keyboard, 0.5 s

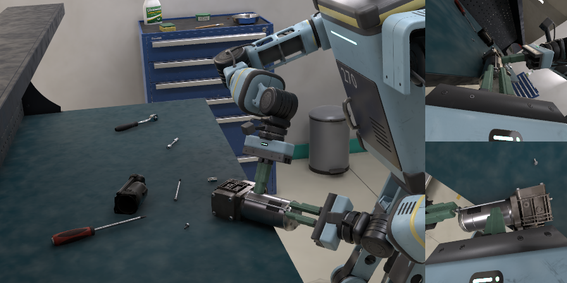R 79 612 1330, -27 90 -34, -81 -2 58, 0. L 149 629 1242, -80 -2 59, 46 -66 60, 14. Base. Camera 697, -2 34 94, 100 5 0

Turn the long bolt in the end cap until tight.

L> a1 f1 s1 i11 l9 x14
